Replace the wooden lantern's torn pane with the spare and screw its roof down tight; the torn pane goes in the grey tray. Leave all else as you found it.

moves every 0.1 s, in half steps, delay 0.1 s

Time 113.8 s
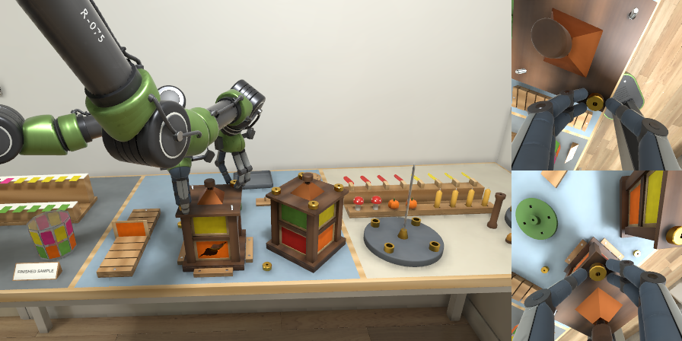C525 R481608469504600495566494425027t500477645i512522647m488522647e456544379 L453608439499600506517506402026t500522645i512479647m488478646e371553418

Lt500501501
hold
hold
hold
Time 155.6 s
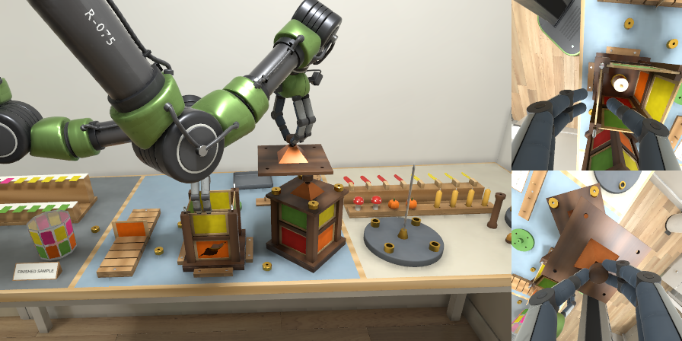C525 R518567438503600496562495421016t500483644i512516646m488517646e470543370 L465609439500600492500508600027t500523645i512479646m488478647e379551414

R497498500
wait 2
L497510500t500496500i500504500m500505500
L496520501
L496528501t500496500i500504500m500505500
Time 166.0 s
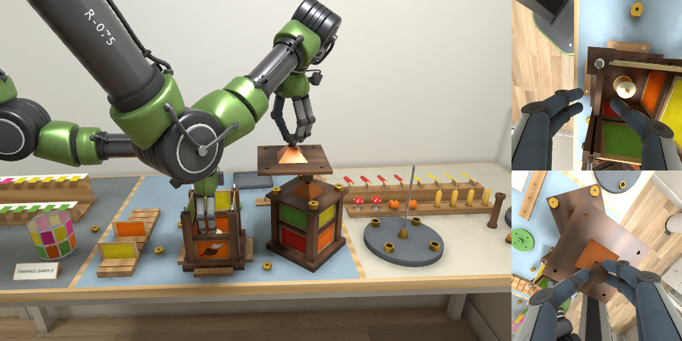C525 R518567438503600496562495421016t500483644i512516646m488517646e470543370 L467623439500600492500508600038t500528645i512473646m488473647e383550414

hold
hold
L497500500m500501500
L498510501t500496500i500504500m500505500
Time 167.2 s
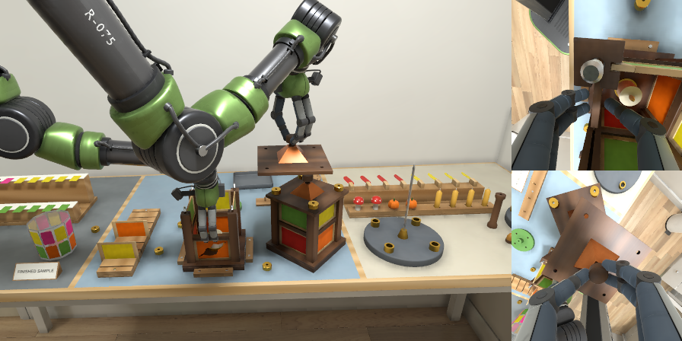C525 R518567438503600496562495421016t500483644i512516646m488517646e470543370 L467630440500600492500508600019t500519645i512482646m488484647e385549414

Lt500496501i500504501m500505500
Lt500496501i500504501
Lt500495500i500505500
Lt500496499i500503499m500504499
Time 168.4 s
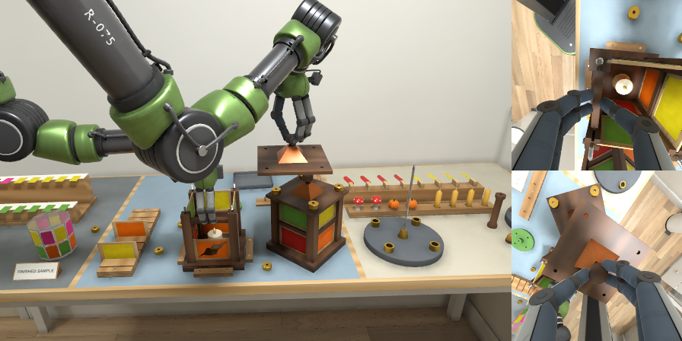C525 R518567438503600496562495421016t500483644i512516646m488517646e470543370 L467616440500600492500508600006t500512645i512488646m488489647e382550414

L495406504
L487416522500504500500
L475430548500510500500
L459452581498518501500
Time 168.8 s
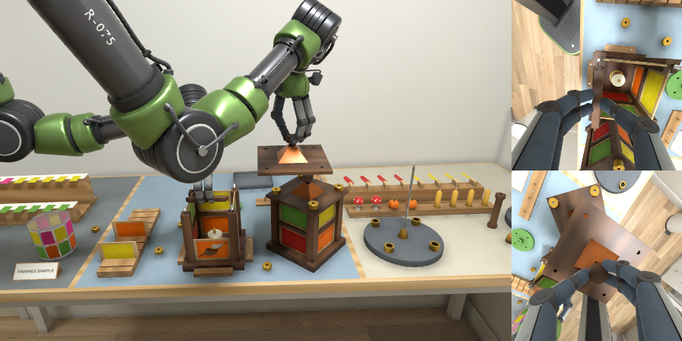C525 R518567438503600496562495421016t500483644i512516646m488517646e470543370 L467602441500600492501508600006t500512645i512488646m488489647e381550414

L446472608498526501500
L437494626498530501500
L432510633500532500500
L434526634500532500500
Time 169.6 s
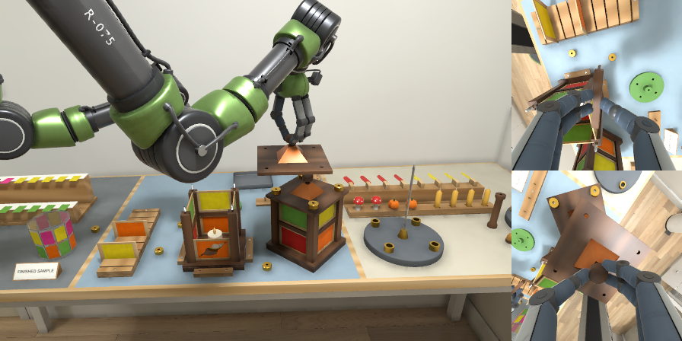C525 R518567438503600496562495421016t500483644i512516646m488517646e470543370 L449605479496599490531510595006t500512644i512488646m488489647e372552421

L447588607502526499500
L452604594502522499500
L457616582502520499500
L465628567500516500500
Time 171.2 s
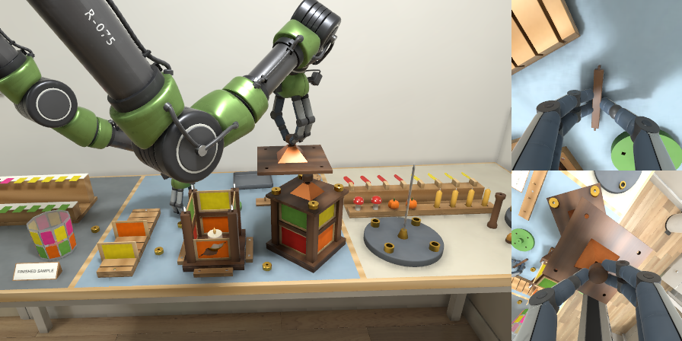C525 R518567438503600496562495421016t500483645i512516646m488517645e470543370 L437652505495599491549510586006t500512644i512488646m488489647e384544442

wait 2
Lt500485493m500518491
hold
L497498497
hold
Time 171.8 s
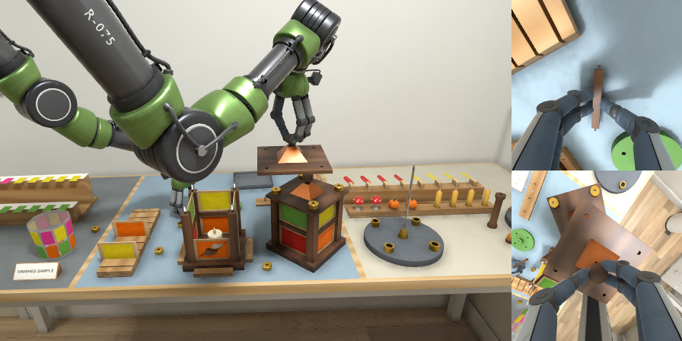C525 R518567438503600496562495421016t500483645i512516646m488517645e470543370 L437652505495599491550510586006t500512645i512488646m488490646e384544442

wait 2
Lt500492497i500506498m500509497
L497498497500498500500t500499500i500501500m500501500
Lt500501500i500498500m500499500
Lt500503500i500497500m500498500
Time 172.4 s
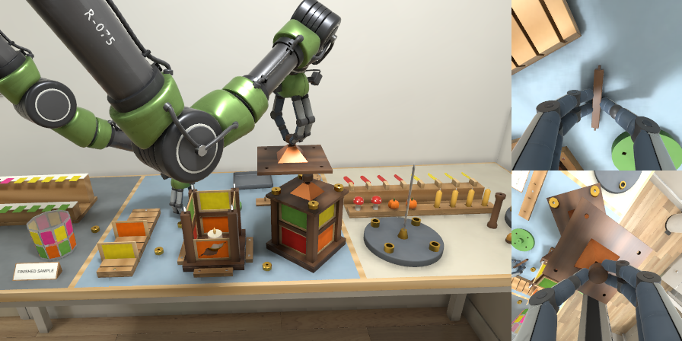C525 R518567438503600496562495421016t500483645i512516646m488517645e470543370 L437652504495599491549510586008t500513645i512487647m488488647e383544442

L499498498t500504500i500497500m500497499
Lt500509500i500493500m500491499
L499496498t500511501
L499492498t500511501i500495500
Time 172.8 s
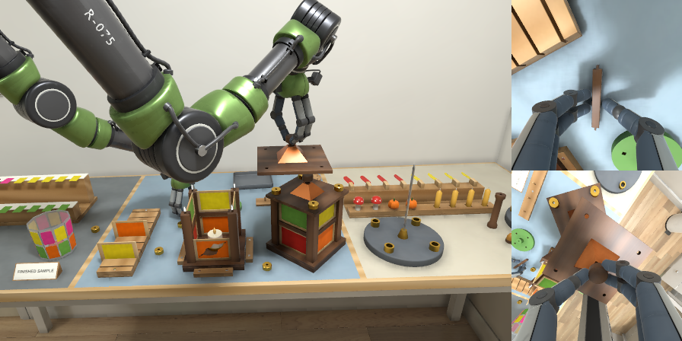C525 R518567438503600496562495421016t500483645i512516646m488517645e470543370 L437652504495599491549510587022t500520645i512481647m488481646e383544442

L499476498t500509501
L499452498
L500416494t500499500
L501388486500498500500t500496500
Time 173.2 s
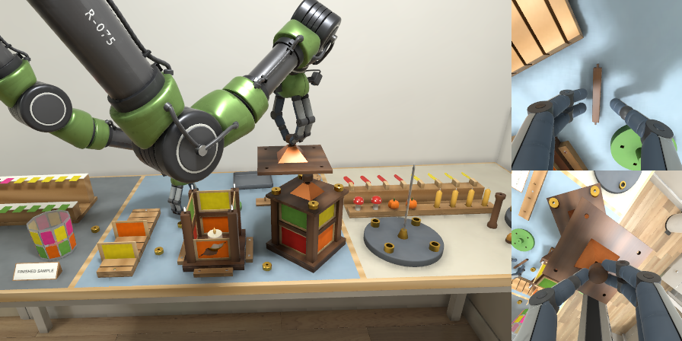C525 R518567438503600496562495421016t500483645i512516646m488517645e470543370 L437648505495599491549510587033t500528645i512478647m488478646e381545440

L507370475500496500500t500495500
L513364463500492500500t500497500
L519366449500490500500
L524372437500486500500
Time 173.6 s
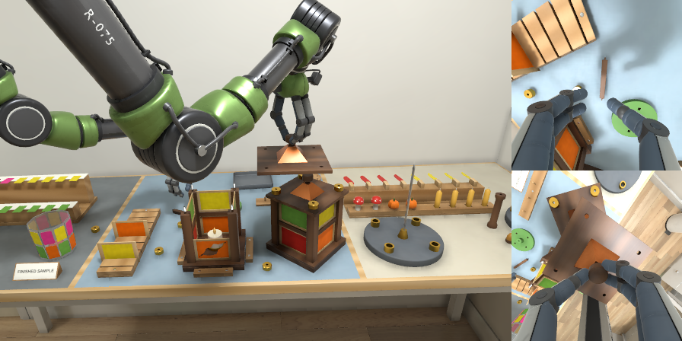C525 R517567438503600496562495421016t500483645i512516646m488517645e470543370 L438628501495600491547510588028t500523645i512478647m488478646e374550431

L531382420500482500500
L538392409500480500500
L543406397500476500500
L546420388500474500500
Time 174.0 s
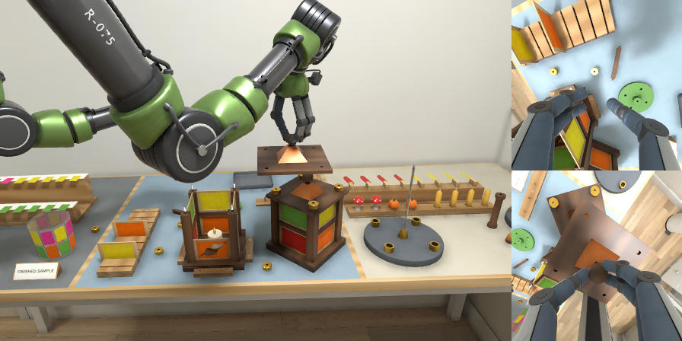C525 R518567438503600496562495421016t500483645i512516646m488517645e470543370 L444610489497600492538509592028t500523645i512478647m488478646e371552424

L548436381500472500500
L551450376500472500500
L553466372500472500500
L555480368502470499500
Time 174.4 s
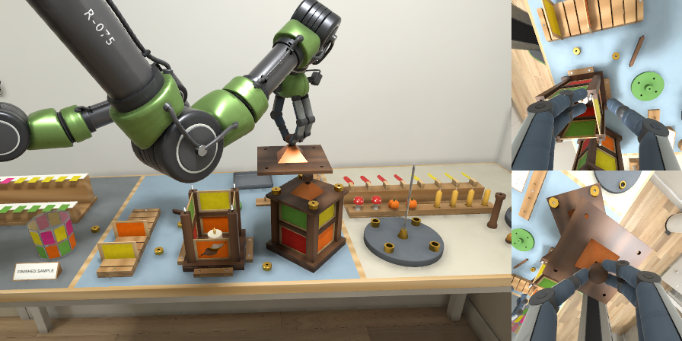C525 R518567438503600496562495421016t500483645i512516646m488517645e470543370 L452600470498600492524509597028t500523645i512478647m488478646e371552419

L555498368502470499500
L553516372502470499500
L546540386500474500500
L538560403500478500500
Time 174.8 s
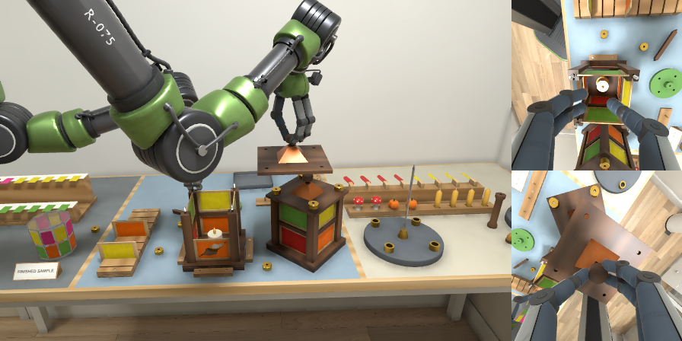C525 R518567438503600496562495421016t500483645i512516646m488517645e470543370 L461600450500600493508507599028t500523645i512478647m488478646e375552416

L525568434
L513564463
L503560485
L499556496
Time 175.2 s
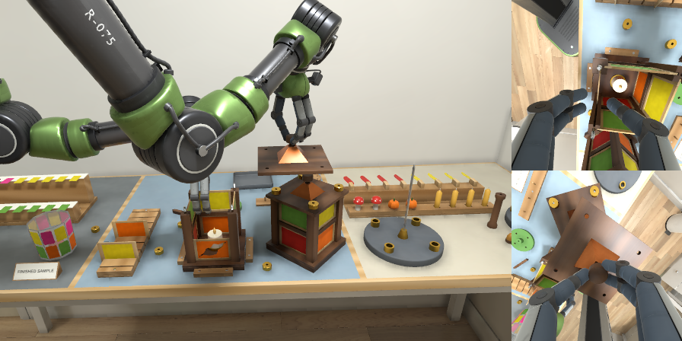C525 R518567438503600496562495421016t500483645i512516646m488517645e470543370 L465612439500600493500507600028t500523645i512478647m488478646e379551414

L497554500
L497552500
L497550500
L497550500
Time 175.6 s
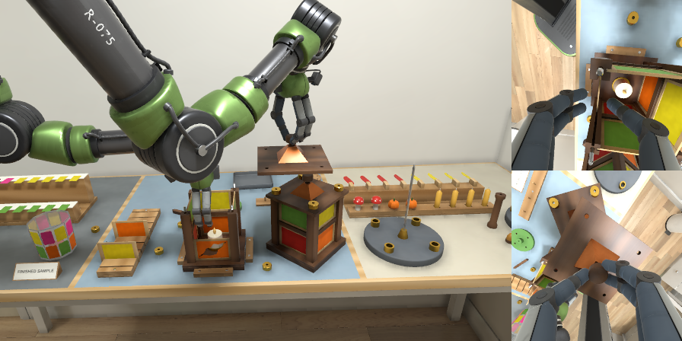C525 R518567438503600496562495421016t500483645i512516646m488517645e470543370 L465619439500600492500508600028t500523645i512478647m488478646e380551414

L497548500
L497546500
L497532500
hold
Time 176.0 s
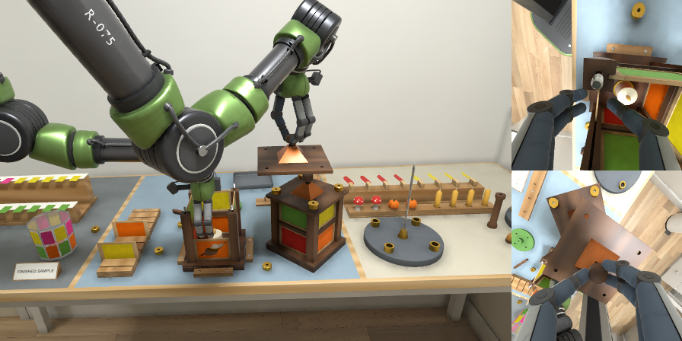C525 R518567438503600496562495421016t500483645i512516646m488517645e470543370 L465627439500600492500508600028t500523645i512478647m488478646e381550414

hold
hold
hold
L496510498500498500500t500496500i500504500m500503500
L496520498t500495500i500505500m500504500
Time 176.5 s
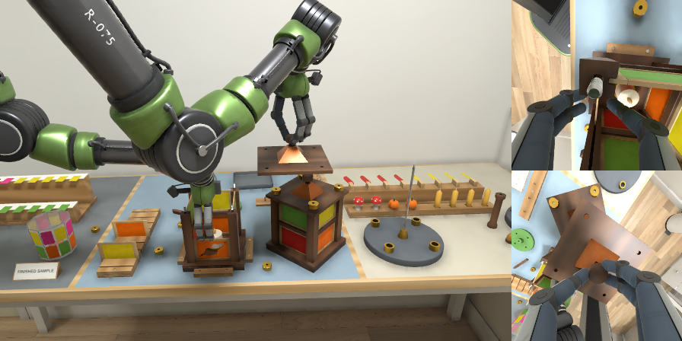C525 R518567438503600496562495421016t500483645i512516646m488517645e470543370 L465628439500600492500508600028t500523645i512478647m488478646e382550414

L496526498t500495500i500505500
L497528500t500495500i500505500m500504500
L497522500t500495500i500505500m500504500
L497516500t500495500i500505500m500504500
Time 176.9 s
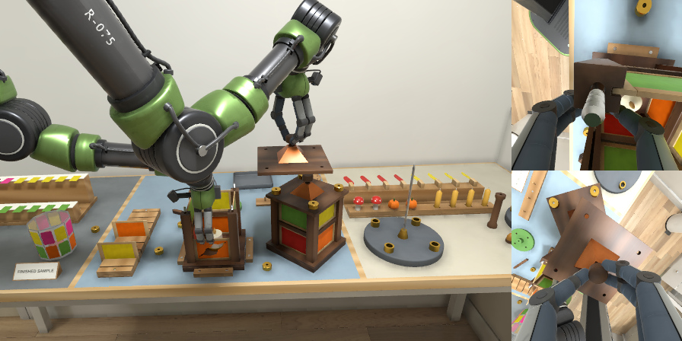C525 R518567438503600496562495421016t500483645i512516646m488517645e470543370 L465632439500600492500508600017t500517645i512484647m488482646e383550414

L497508500t500495500i500505500m500504500
Lt500495500i500505500m500504500
Lt500495500i500505500m500504500
Lt500495500i500506500m500504500
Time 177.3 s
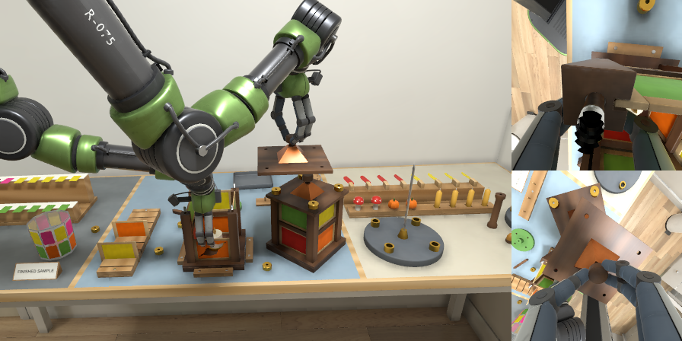C525 R518567438503600496562495421016t500483645i512516646m488517645e470543370 L465634439500600492500508600006t500511645i512489647m488487646e383550414

Lt500495500i500505500m500504500
Lt500500499i500501499m500504500
L497496500t500501499m500504500
Rt500522490m500480491 L497490500t500497499i500503499m500499500
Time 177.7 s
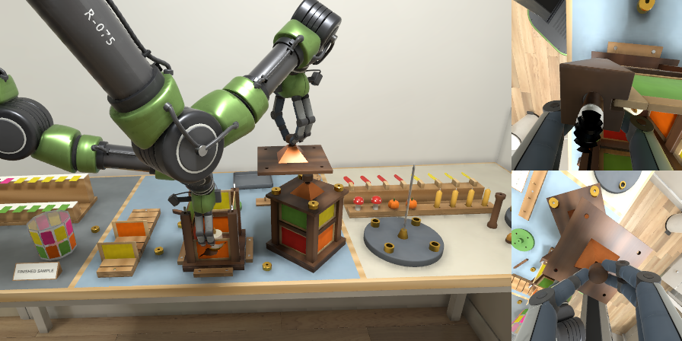C525 R518567438503600496562495421016t500483645i512516646m488517645e470543370 L465634439500600492500508600000t500509646i512492648m488491646e383550414

L497466500t500492498i500506498m500501499
L497440500t500488496i500509497m500505498
L497416500t500488495i500511496m500508497
L499400498
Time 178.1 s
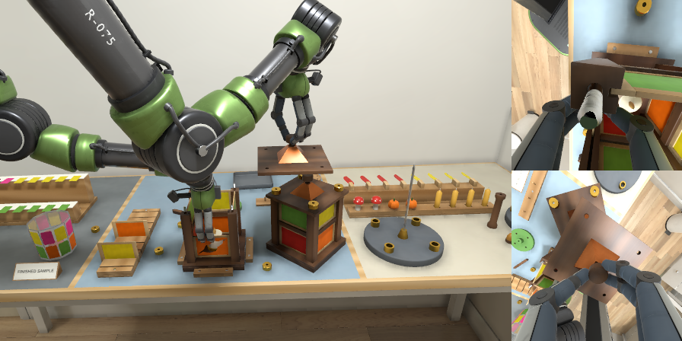C525 R518567438503600496562495421016t500483645i512516646m488517645e470543370 L465630440500600493500507600000t500507646i512492647m488491646e382550414

L496392498
L497388497
L497388500i500511495
L497388500
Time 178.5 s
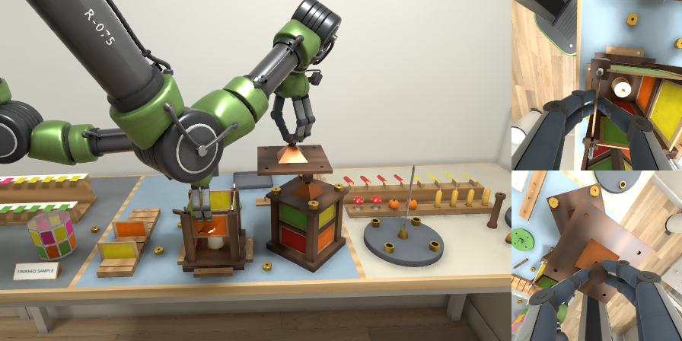C525 R518567438503600496562495421016t500483645i512516646m488517645e470543370 L465612439500600493499507600000t500507646i512492648m488492646e379551414

L497388500
L497392500
L493408504
L483430514503500500500
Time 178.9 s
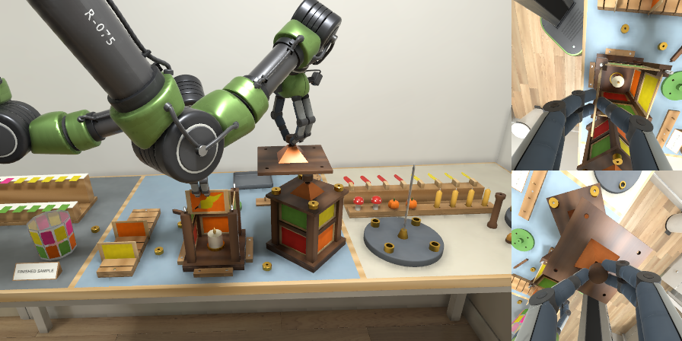C525 R518567438503600496562495421016t500483645i512516646m488517645e470543370 L465597440500600493500507600000t500507646i512493647m488492646e379551414

L460454545506498500500
L435474578511496501500
L410490607514496501500
L395504626517496501500
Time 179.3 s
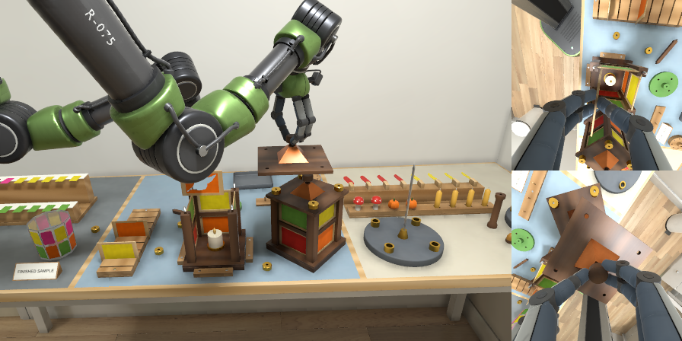C525 R518567438503600496562495421016t500483645i512516646m488517645e470543370 L459587447500600496498504600000t500507646i512493647m488492646e375552415

L387512635518496500500
L384518638518496500500
L384522638520494501500
L385524636520494501500m500508496
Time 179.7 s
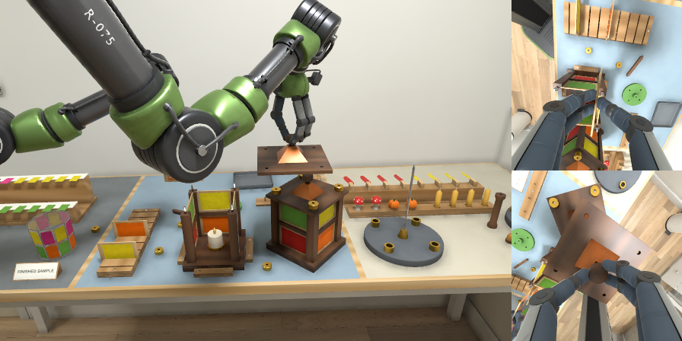C525 R518567438503600496562495421016t500483645i512516646m488517645e470543370 L444589466500600504497496600000t500507646i512493647m488492646e366553415

L385526636520494501500
L385528636520496501500
L385530636520496501500
L385530636520496501500
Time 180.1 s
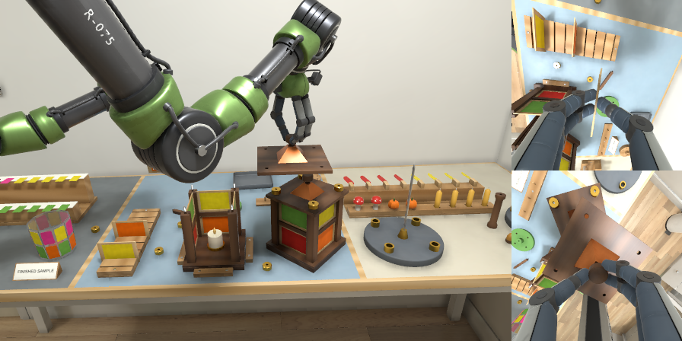C525 R518567438503600496562495421016t500483645i512516646m488517645e470543370 L426593488499599513494487599000t500507646i512493647m488492646e358554413

L385532636521494503500
L385532636521494503500
L387532638521494503500
L388534637520496501500
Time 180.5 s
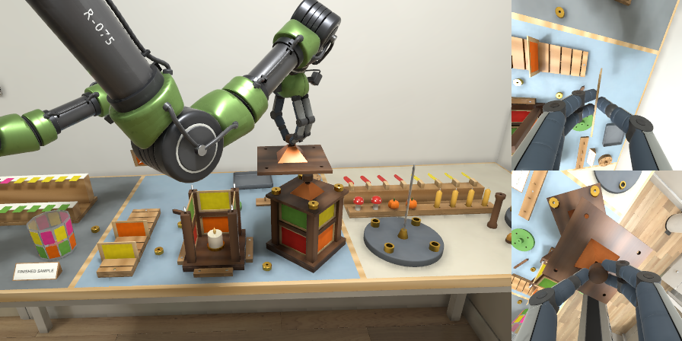C525 R518567438503600496562495421016t500483645i512516646m488517645e470543370 L409598510498597523491477597000t500507646i512493647m488492646e357554413

L388534637520496501500
L387534638520496501500
L387536638521496503500
L390534633521496503500
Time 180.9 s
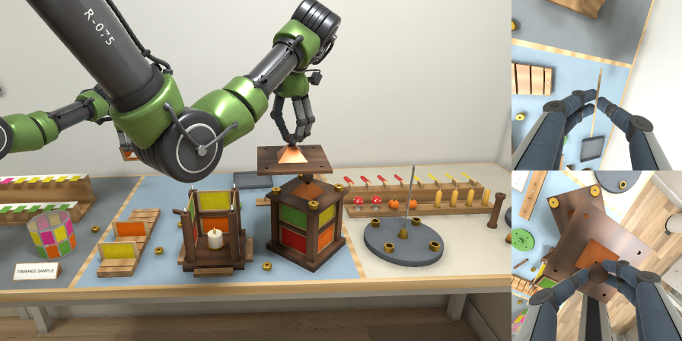C525 R518567438503600496562495421016t500483645i512516646m488517645e470543370 L391603532496595532489468594000t500507646i512493647m488492646e358554419

L404530618518496503500
L422524594514496501500
L449514560
L474506531
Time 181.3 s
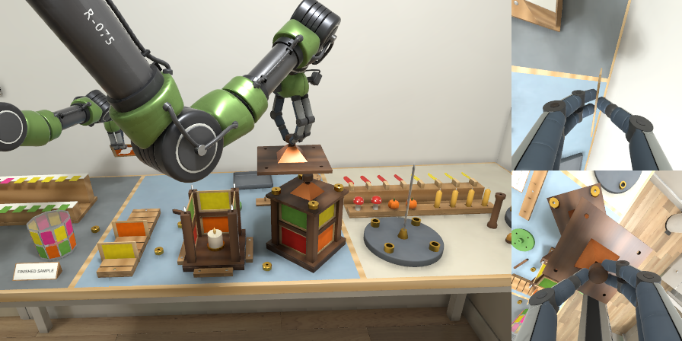C525 R517567438503600496562495421016t500483645i512516646m488517645e470543370 L374609553494591541487458590000t500507646i512493647m488492646e359552432

hold
hold
hold
hold
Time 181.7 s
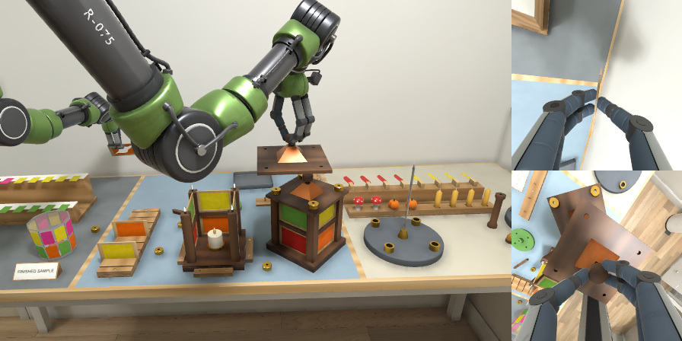C525 R517567438503600496562495421016t500483645i512516646m488517645e470543370 L372610556494590542487457589000t500507646i512493647m488492646e359551433

hold
L499498498
B501498500
B506493499
B512485497
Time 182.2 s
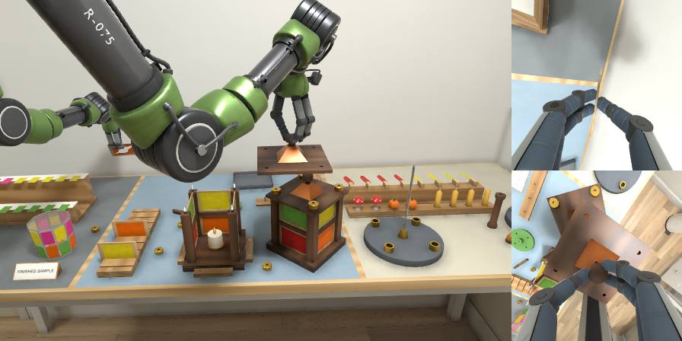C525 R518567438503600496562494421016t500483645i512516646m488517645e470543370 L373610556494590542487457589000t500507646i512493647m488492646e360551433

L506498498501500502500 B518477496
B524469495
B529463494
B534458493
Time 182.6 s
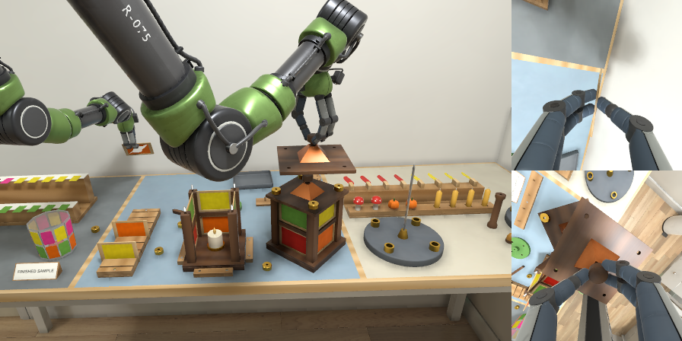C525 R532566436504600496560494421016t500483645i512516646m488517645e482543369 L389610556495590543488457589000t500507646i512493647m488492646e372551433

B537453493
B539449492
B540447492
B542447491
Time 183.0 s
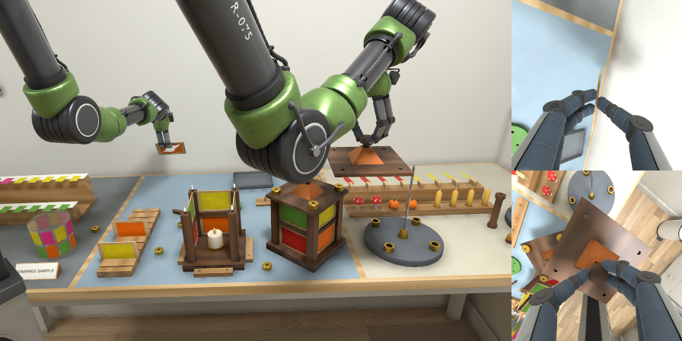C525 R565567431503600495558494419016t500483645i512516646m488517645e515543365 L425610554495590543491457590000t500507646i512493647m488492646e407551432

L499496496 B542447491
B541448492
B539450492
B536454492
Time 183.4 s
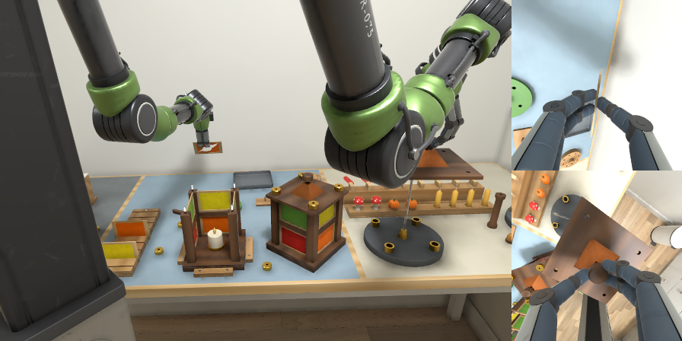C525 R592567426503600495557495418016t500483645i512516646m488517645e537543361 L455610552496590543493457590000t500507646i512493647m488492646e430551430

B532459493
B527465495
B522471496
B517479496
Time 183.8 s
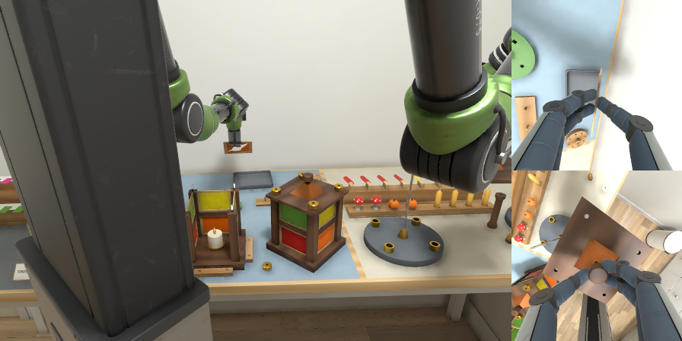C525 R618567420503600496555495417016t500483645i512516646m488517645e564544356 L482609549497590543494457590000t500507646i512493647m488492646e459551428

B511487497
B505494499
hold
hold
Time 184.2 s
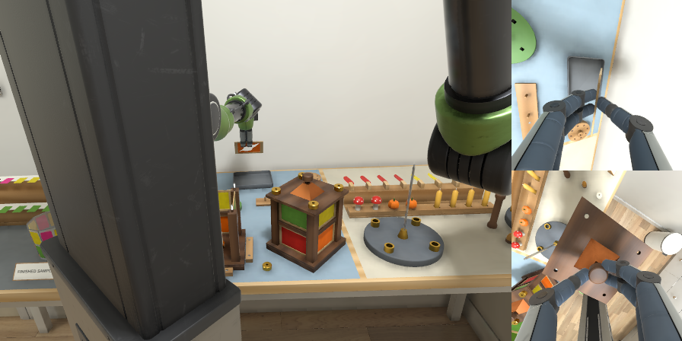C525 R622567419503600495555495416016t500483645i512516646m488517645e568544355 L488610549497590543495457590000t500507646i512493647m488492646e464551427

hold
hold
hold
hold
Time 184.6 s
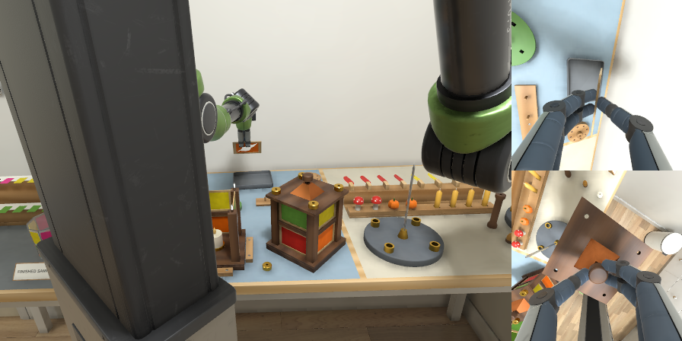C525 R621567419503600495555494416016t500483645i512516646m488517645e568543356 L487610549498590543495457590000t500507646i512493647m488492646e464551428

hold
hold
hold
hold
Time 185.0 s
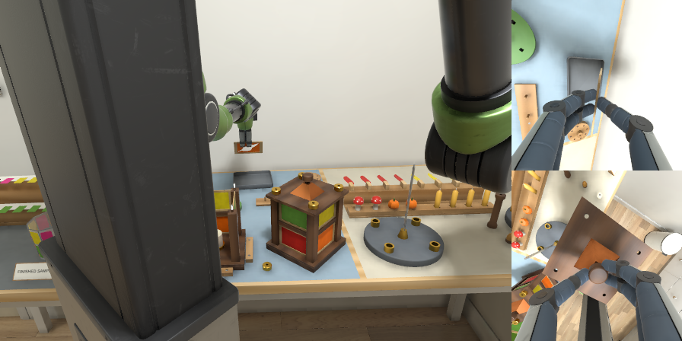C525 R622567419503600495555495416016t500483645i512516646m488517645e568543356 L487610549497590543495457590000t500507646i512493647m488492646e464551428

R499506499e503506503 L499506499e501508504
R500522497e503522503 L501522499e501522504
R500542497e501538501 L501540499e501540504
R500558497e500550500 L500556497e501550504
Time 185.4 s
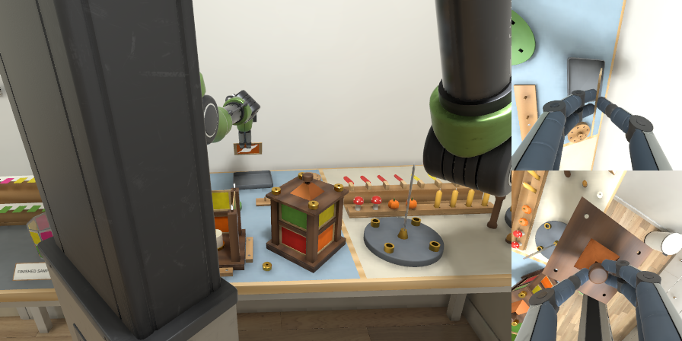C525 R622569419503600495555495416016t500483645i512516646m488517645e568544356 L487612549497590543495457590000t500507646i512493647m488492646e464552428

R499564499e500556500 L499564499e501554504
R499562499e500556500 L499562499e501556504
R499556499e501556501 L499558499e501556504
R497546497e504554504 L499546499e501556501
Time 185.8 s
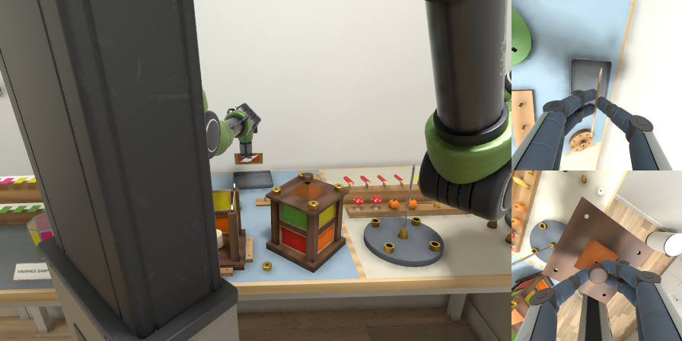C525 R622579419503600495555495416016t500483645i512516646m488517645e568553355 L487622549497590543495457590000t500507646i512493647m488492646e464561428

R500530497e506542506 L500530497e500546500
hold
R500502497
hold
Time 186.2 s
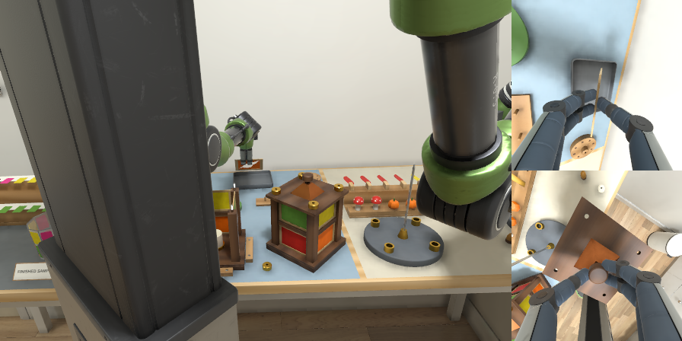C525 R622584419503600495555494416016t500483645i512516646m488517645e569560356 L487627549497590543495457590000t500507646i512493647m488492646e464568428

hold
L497508520t500490495i500510496m500509496
L498518545500498497500
L498536568
L497548575499496496500
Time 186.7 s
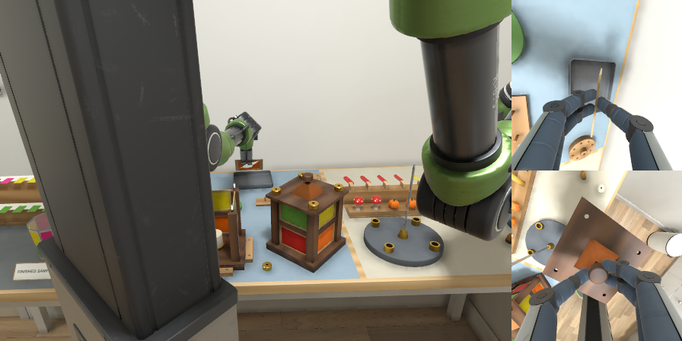C525 R622584419503600495555495416016t500483645i512516646m488517645e569561356 L487628552498590543495457590000t500507645i512493647m488492646e464568431

L498552557
L498546531
L499538510
L500532500
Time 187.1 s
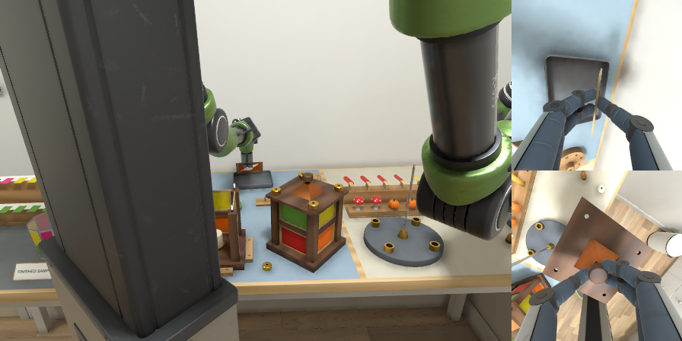C525 R622584420503600495555494416016t500483645i512516646m488517645e569561356 L487636562498591542492457590000t500507645i512493647m488492646e467563444

R499498496 L500520497
L500512497
hold
hold
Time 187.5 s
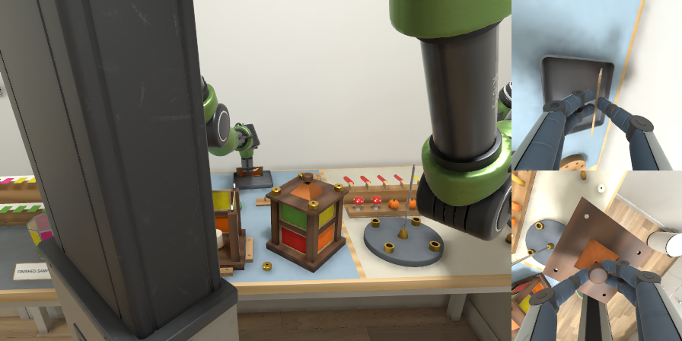C525 R622584419503600495555495416016t500483645i512516646m488517645e569561356 L487640562498590543492457590000t500507645i512493647m488492646e468561446

hold
hold
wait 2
L499496496
hold
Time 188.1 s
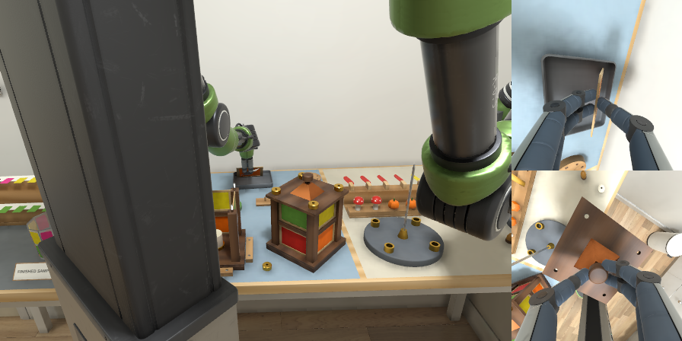C525 R622584419503600495555495416016t500483645i512516646m488517645e569561356 L487641562498590543492457590000t500507645i512493647m488492646e468561447

hold
L500496497
hold
hold
